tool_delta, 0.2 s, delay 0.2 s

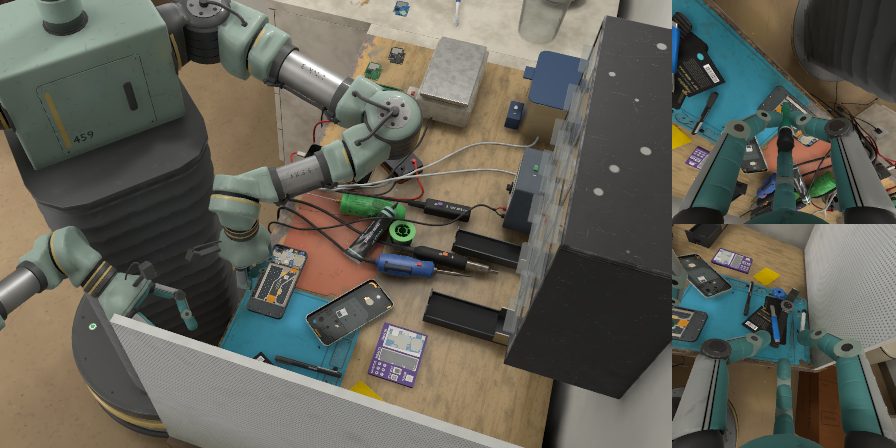R -250 1118 552, 78 50 -38, -51 15 -85, 36, tips 0 -26 146, 23 13 147, -22 12 146. L -145 1149 696, 0 100 0, -81 0 59, 7, tips 0 14 146, 10 -5 147, -8 -3 146. Base. Camera 1259, 1 82 58, 100 -1 0

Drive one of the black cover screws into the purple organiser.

R500500500500500500501t500501500i499500499m500500500 L502503505500500620522t501466475i470526470m524519477 B500500500
